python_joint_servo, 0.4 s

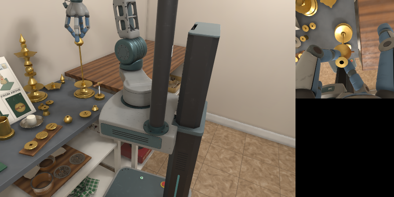R joints 55 -39 4 91 2 85 136, 483 -233 313, 0 0 -100, -90 -44 0, 13, tips 0 -25 156, 98 0 156, 0 7 156, -98 0 156. Torso joints 594. Base. Camera -184 729 579, 24 -84 -49, -95 -30 6
arm.servo_j([0.964, -0.688, 0.070, 1.592, 0.033, 1.484, 2.382])
arm.gripper.move(0.013)
arm.move_thumb(0.000, -0.025, 0.156)
arm.move_index(0.098, 0.000, 0.156)
arm.move_middle(0.000, 0.007, 0.156)
arm.move_ring(-0.098, 0.000, 0.156)
torso.move(0.594)
base.move(0.000, 0.000, 0.000)

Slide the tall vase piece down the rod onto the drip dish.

arm.servo_j([0.995, -0.949, -0.065, 1.897, 0.427, 1.127, 2.244])
arm.gripper.move(0.001)
arm.move_thumb(0.000, -0.011, 0.150)
arm.move_middle(0.000, -0.015, 0.141)
arm.move_ring(-0.097, 0.000, 0.156)
